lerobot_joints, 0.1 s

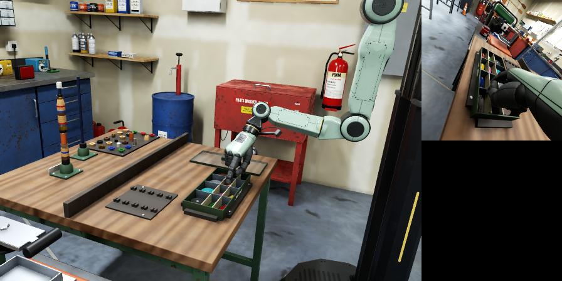R joints 6 -4 102 35 -79 -63, 488 83 33, 2 4 -100, 56 82 4, 0, tips 42 93 113, 37 131 145, 7 48 77, -14 45 71. Torso joints 703. Base. Camera 396 1270 562, 16 -93 -32, -98 -19 5
{"j1.pos": 6.2, "j2.pos": -4.1, "j3.pos": 101.9, "j4.pos": 34.9, "j5.pos": -79.0, "j6.pos": -62.9, "grip.pos": 0, "thumb_x.pos": 41.8, "thumb_y.pos": 92.8, "thumb_z.pos": 113.2, "index_x.pos": 37.1, "index_y.pos": 131.4, "index_z.pos": 145.2, "middle_x.pos": 7.1, "middle_y.pos": 48.0, "middle_z.pos": 77.4, "ring_x.pos": -13.5, "ring_y.pos": 45.3, "ring_z.pos": 70.8, "t1.pos": 702.7, "forward.pos": 0.0, "left.pos": 0.0, "turn_left.pos": 0.0}

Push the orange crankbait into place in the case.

{"j1.pos": 6.5, "j2.pos": -4.3, "j3.pos": 100.2, "j4.pos": 35.3, "j5.pos": -77.3, "j6.pos": -63.8, "grip.pos": 0, "thumb_x.pos": 41.7, "thumb_y.pos": 93.1, "thumb_z.pos": 113.5, "index_x.pos": 37.1, "index_y.pos": 131.2, "index_z.pos": 145.0, "middle_x.pos": 7.1, "middle_y.pos": 48.0, "middle_z.pos": 77.3, "ring_x.pos": -13.5, "ring_y.pos": 45.2, "ring_z.pos": 70.8, "t1.pos": 702.8, "forward.pos": 0.0, "left.pos": 0.0, "turn_left.pos": 0.0}
